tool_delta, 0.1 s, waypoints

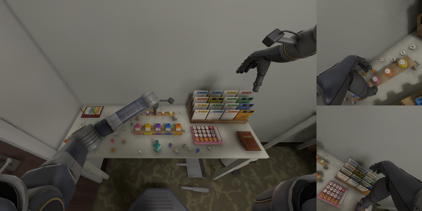R 342 261 370, 0 100 0, 0 0 100, 96, tips 15 -12 123, 21 106 124, 4 106 125, -13 107 122, -28 104 102. L -21 580 488, 0 100 0, 0 0 -100, 48, tips 15 -15 124, 24 -78 125, 6 -78 125, -10 -41 66, -21 -39 60. Base. Head 0 48. Camera 695, 0 74 67, 100 0 0

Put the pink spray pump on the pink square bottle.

R500501500500500500500 L500501522500499501491t500495500i500504500m500504500r500500500l500500500 B500500500 E495500
